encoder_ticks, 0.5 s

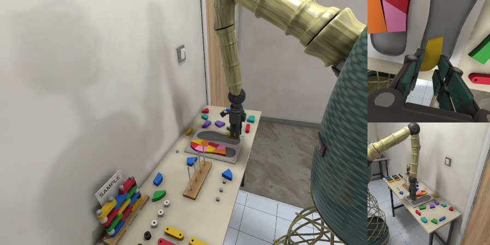R joints 126 21 -25 130 -50 10 30, 428 -484 86, -1 -1 -100, -19 -98 1, 27. Torso joints 794. Base. Camera 352 395 730, 34 -78 -53, -94 -33 -12
3479,2284,1768,3524,1480,2159,2385,27,794,0,0,2048

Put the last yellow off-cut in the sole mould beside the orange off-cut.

3439,2199,1824,3563,1610,2211,2448,24,794,0,0,2049
